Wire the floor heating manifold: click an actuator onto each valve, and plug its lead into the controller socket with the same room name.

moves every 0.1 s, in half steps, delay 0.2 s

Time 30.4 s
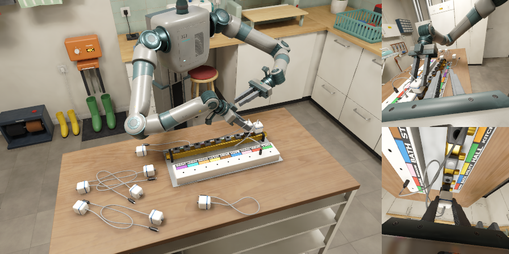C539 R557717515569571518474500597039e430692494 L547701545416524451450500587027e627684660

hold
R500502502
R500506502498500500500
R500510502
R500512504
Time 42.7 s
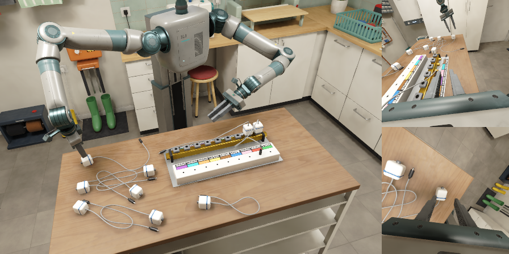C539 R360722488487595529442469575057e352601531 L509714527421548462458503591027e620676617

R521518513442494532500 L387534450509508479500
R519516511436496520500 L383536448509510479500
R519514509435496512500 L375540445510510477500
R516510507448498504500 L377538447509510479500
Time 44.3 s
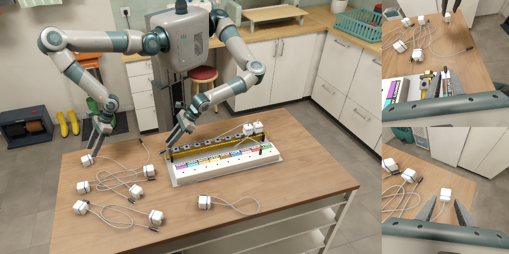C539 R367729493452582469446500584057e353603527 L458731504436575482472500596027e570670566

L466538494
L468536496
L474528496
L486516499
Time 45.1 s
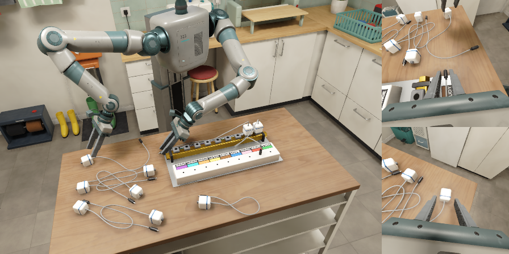C539 R367729493452582469446500584057e353603527 L450740502436575482473500596027e561676565

hold
hold
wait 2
L500482504
L502464504498500498500
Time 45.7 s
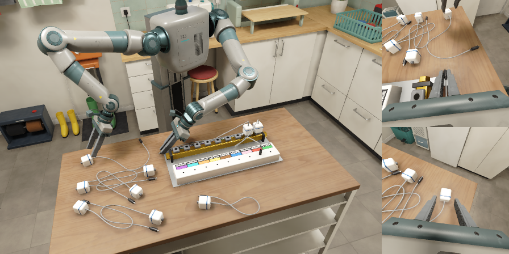C539 R367729493452582469446500584057e353603527 L450740501436574482473500596012e561676566

L506430504494504496500
L514402507490508493500
L528376508481516489500e533406480
L543366513473524484500
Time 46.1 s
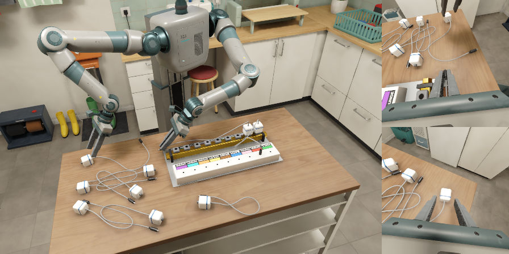C539 R367729493452582469446500584057e353603527 L451732502437575481474502596012e562672564

L563370516467530478500
L583384522466532476500
L607410525464534473500
L624434529466536474500
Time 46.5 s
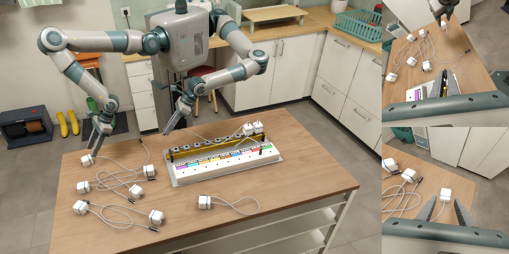C539 R367729493452582469446500584057e353603527 L460709503442578476489521597012e571654562

L638462532468534474500
L644478532470534474500
L648490532472532472500e596460567
L648494532474532472500e593464575
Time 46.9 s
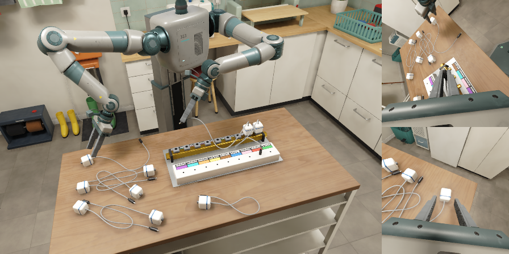C539 R367729493452582469446500584057e353603527 L482698508450581470514542590012e588639569

L648496532476532472500e589468580
L646496532476532472500e581474582
L646496532476532472500e574476585
L646496530476532470500e570476589
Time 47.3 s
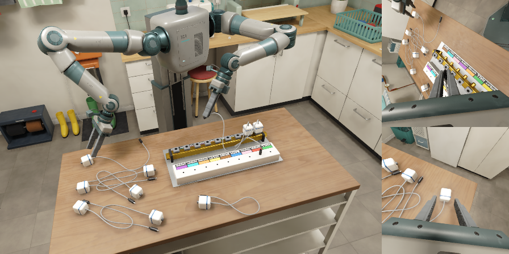C539 R367729493452582469446500584057e353603527 L509697513457583465540552576012e606633583

L646496530476532470500e566480593
L645494524476534468500
L640496506473540462500
L624500476471546454500
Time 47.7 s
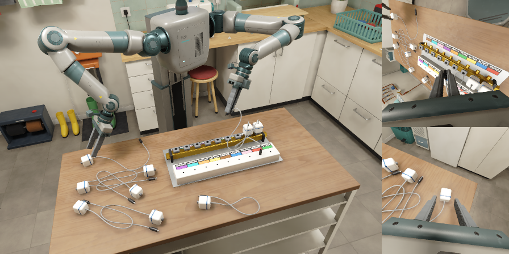C539 R367729493452582469446500584057e353603527 L536696518464584460563553557012e621628600

L575500431469548450500
L522504391473546450500e453480423
L473508370477542456500
L449514364479538458500
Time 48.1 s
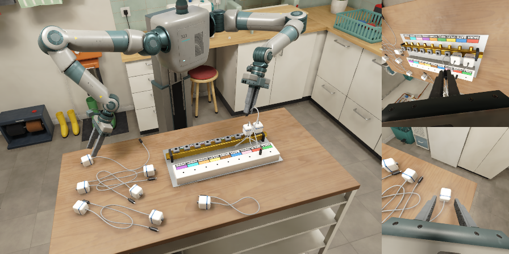C539 R367729493452582469446500584057e353603527 L555696511475585453588540526012e626626610

L441528370481536461500
L442546382481534461500
L454572411482530465500
L466590440486526471500
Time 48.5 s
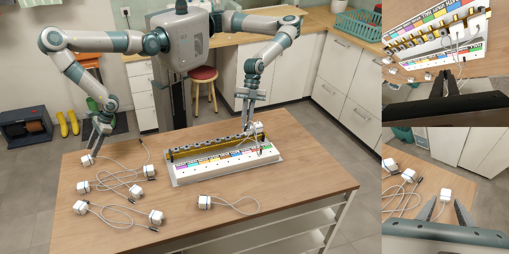C539 R367729493452582469446500584057e353603527 L547700487485584449598518500012e612624590

L482588469489518479500
L489576487
L494558498496504496500
L496544502
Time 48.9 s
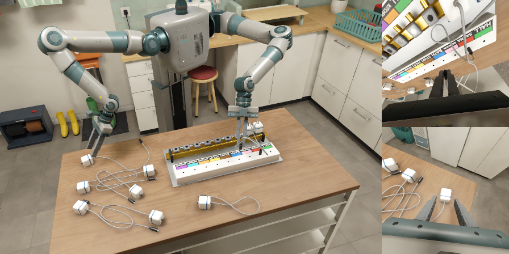C539 R367729493452582469446500584057e353603527 L542715476491582444599500484012e601632578

L498526504
L498510504
hold
hold
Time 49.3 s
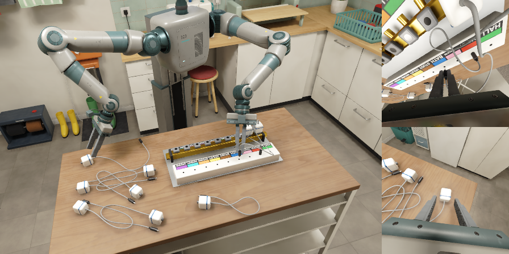C539 R367729493452582469446500584057e353603527 L542723475491582443599499483012e599639577

hold
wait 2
L498502500
L498506498
L498508498
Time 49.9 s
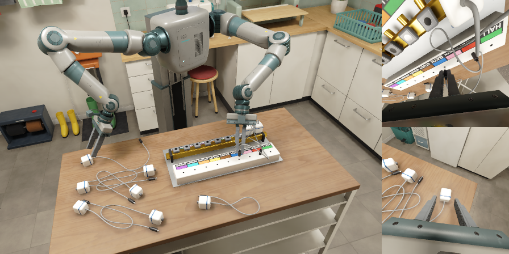C539 R367729493452582469446500584057e353603527 L542723475491582443599499483012e599639576

L500508500
L502510502
L502512504
L500514504
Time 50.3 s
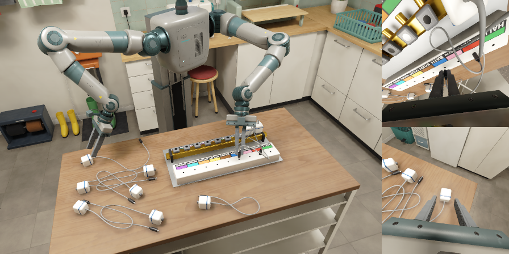C539 R367729493452582469446500584057e353603527 L541724474491582443599499483012e598640576

L500516504
L500520506502500500500
L500524506504500500500
L500530506506500500500
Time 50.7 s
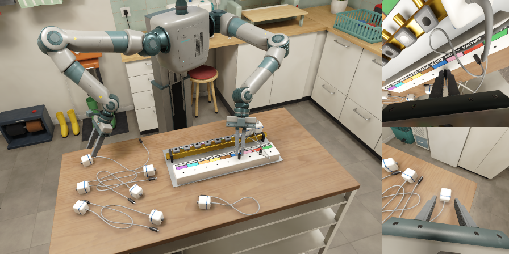C539 R367729493452582469446500584057e353603527 L542726475491582443599499483012e598642576

L499532508508500501500
L499528508
L499526508
L499518508504500498500
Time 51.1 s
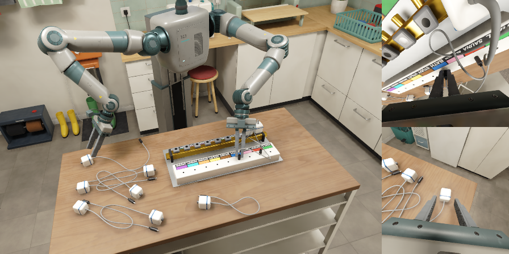C539 R367729493452582469446500584057e353603527 L542728474491582443599499483012e598643576

L500508506502500500500
L500500504500500500500
L500496504
hold
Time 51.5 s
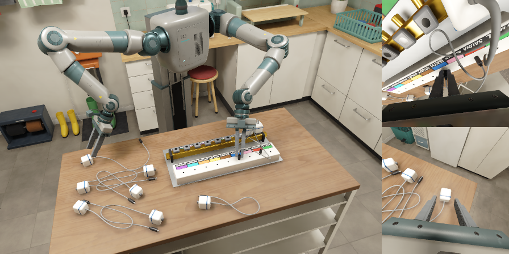C539 R367729493452582469446500584057e353603527 L542728474491582443599499483012e598643576

hold
hold
L500494504498500500500
R496504502
R490514497
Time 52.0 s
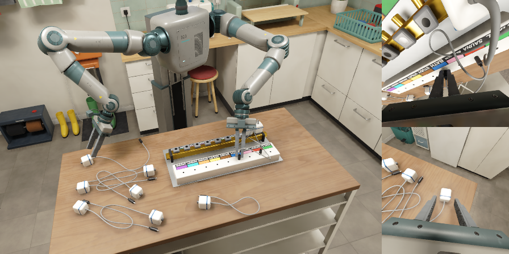C539 R367729493452582469446500584057e353603527 L542728474491582443599499483012e598643576

R484526493500502500500
R477538488
R477542488500502500500
R477538488498502500500
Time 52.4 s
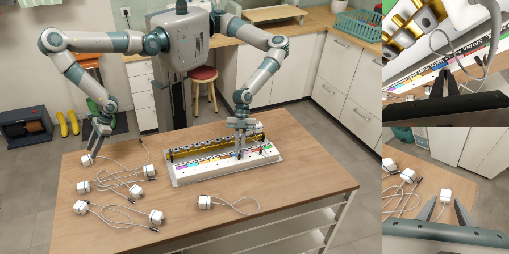C539 R366731492452582469446500584057e353604526 L542728474491582443599499483012e598643576

R484526493498502500500
hold
hold
hold
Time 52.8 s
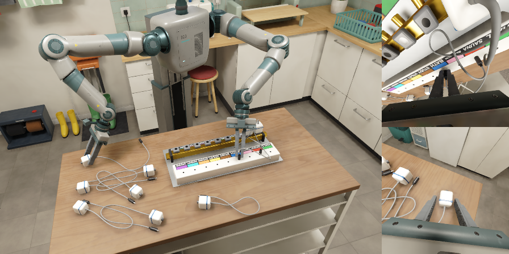C539 R362738489451582470447500585057e353609524 L542728474491582443599499483012e598643576

R500498504500500500460
R500498504500500500460
R500498504500500500460
R500498504500500500490
R500498504500500500490
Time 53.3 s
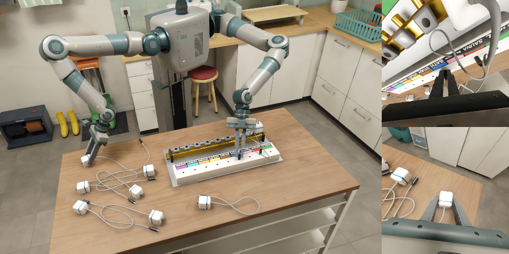C539 R361739489451582470448500585039e354610524 L542728474491582443599499483012e598643576

R500498502500500500490
hold
hold
R502498504
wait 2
R500498504
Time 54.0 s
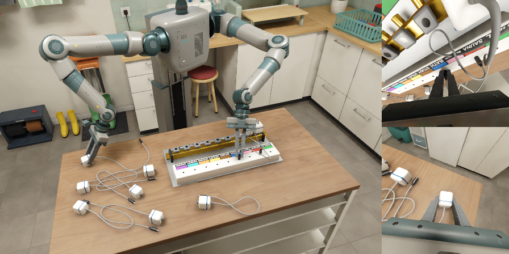C539 R361739489451582470448500585039e354610524 L542728474491582443599499483012e598643576

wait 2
L500494504498500500514
hold
L500498504500500500500
L500502504
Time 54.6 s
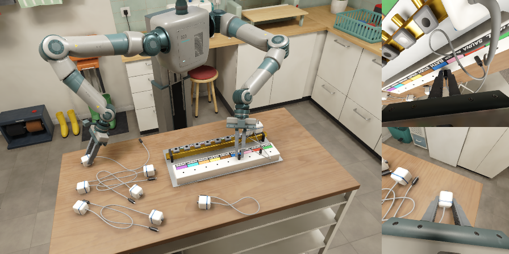C539 R361739489451582470448500585039e354610524 L541727474491582443599499483026e598643576

R500490502 L501494508e494492496
R500478502 L503480518
R514458505502502496500 L506452534
R537438513511504487500e500446530 L508424555
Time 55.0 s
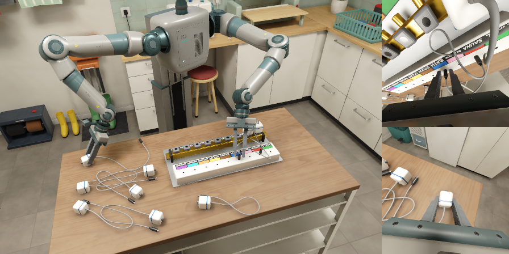C539 R361739489451582470448500585039e354609524 L541727475491582443599499483026e598642576

R573434517520506475500e502436534 L510390559
R607448525531510462500e504448526 L507366549
R630466529537512452500e507470511 L504354526
R642478528540512447500e502490502 L499356508
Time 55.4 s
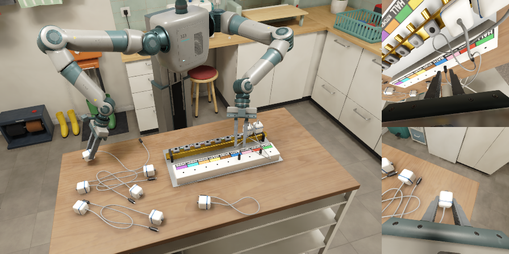C539 R367730490456587476449498586039e354600528 L543715482491581443599499483026e604633581

R646480528538510444500 L496376500502500500503
R648478528536508446500 L498408500
R650478530534506446500 L500444502500500500500
R650478532532506448500 L502474502
